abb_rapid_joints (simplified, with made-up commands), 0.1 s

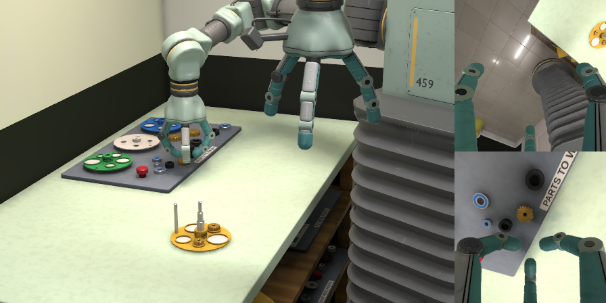R joints 102 106 -115 118 -128 94 57, 247 -541 839, 0 0 -100, -31 95 0, 30, tips 0 -23 133, 20 11 133, -20 12 133. L joints 118 14 -99 78 -101 115 -66, 517 44 1122, 0 0 -100, 0 -100 0, 142, tips 0 82 147, 71 -41 147, -71 -41 147. Torso joints 337. Base. Camera 1269 656 1430, -65 -68 -34, -72 69 -1
T_ROB_R: MoveAbsJ [101.7,105.6,-115.3,117.8,-127.7,94.3,57.3], v10, fine, tool0;
T_ROB_R: g_MoveTo 30.5;
T_ROB_R: Set_thumb [0.0,-23.1,132.5];
T_ROB_R: Set_index [20.2,11.4,132.7];
T_ROB_R: Set_middle [-20.2,11.8,132.8];
T_ROB_L: MoveAbsJ [118.1,14.4,-99.3,77.9,-101.3,115.0,-65.9], v10, fine, tool0;
T_ROB_L: g_MoveTo 142.1;
T_ROB_L: Set_thumb [0.0,82.0,146.6];
T_ROB_L: Set_index [71.1,-41.0,146.5];
T_ROB_L: Set_middle [-71.1,-41.0,146.5];
Set_torso [337.4];
Set_base [0.0,0.0,0.0];

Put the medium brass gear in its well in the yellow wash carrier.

T_ROB_R: MoveAbsJ [99.8,109.2,-112.5,113.0,-126.9,94.9,51.0], v300, fine, tool0;
T_ROB_R: g_MoveTo 30.6;
T_ROB_R: Set_thumb [0.0,-23.3,132.6];
T_ROB_R: Set_index [20.3,11.6,132.7];
T_ROB_R: Set_middle [-20.3,12.0,132.7];
T_ROB_L: MoveAbsJ [118.1,14.4,-99.4,77.9,-101.3,115.0,-65.9], v10, fine, tool0;
Set_base [-0.1,-0.1,0.0];
